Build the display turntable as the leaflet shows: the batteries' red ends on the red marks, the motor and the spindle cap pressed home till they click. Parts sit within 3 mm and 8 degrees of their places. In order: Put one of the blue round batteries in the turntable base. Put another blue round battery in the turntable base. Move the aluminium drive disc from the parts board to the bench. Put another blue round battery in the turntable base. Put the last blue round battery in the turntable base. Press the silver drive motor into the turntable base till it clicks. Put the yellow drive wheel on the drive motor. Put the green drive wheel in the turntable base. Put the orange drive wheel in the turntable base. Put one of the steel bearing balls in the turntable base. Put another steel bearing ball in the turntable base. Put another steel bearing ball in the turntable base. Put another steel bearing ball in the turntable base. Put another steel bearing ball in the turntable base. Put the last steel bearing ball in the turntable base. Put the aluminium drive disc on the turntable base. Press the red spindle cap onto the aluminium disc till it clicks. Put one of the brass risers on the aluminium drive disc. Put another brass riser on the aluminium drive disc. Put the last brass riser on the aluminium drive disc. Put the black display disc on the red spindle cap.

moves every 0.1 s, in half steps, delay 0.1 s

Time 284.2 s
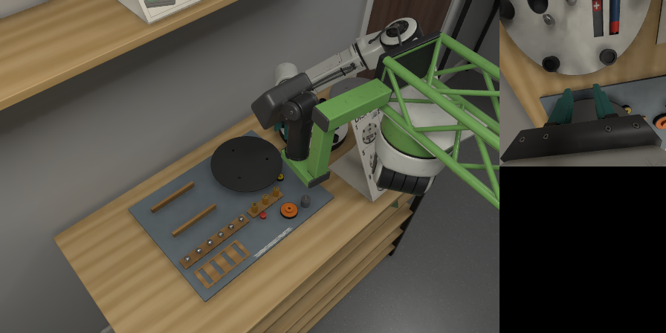C550 R529762503500600500566500424044e601657484

R488524496
hold
hold
hold
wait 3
R497512497
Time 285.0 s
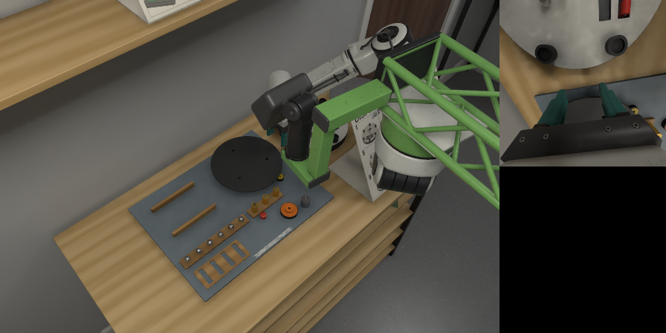C550 R526766503500600500566500425060e596661485

R495524496
R493522492
R492512491
R489506488
R483502486
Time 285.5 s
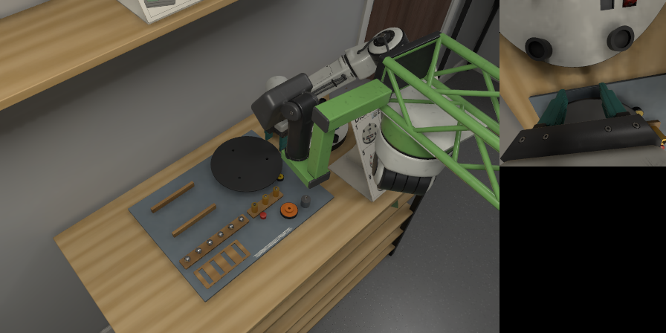C550 R524771501500600500566500425060e595665485

R476498478
R470498470
R465498467e468500502
R461500466
R469500472
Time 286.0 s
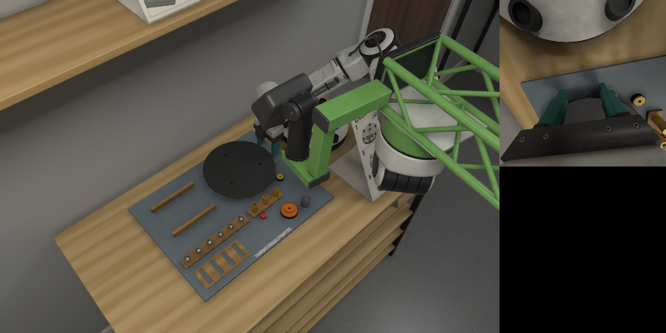C550 R517771494500600500566500425060e590665486

R476498478
R483498483
R484500485
R486500486
R487500487
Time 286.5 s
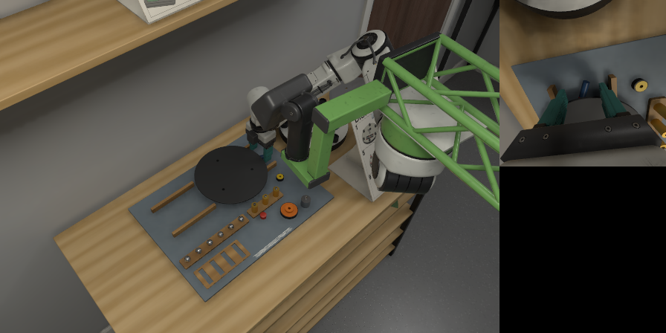C550 R511771489500600500566500425060e584667486

R486500486
R483500483
R483500483
hold
hold
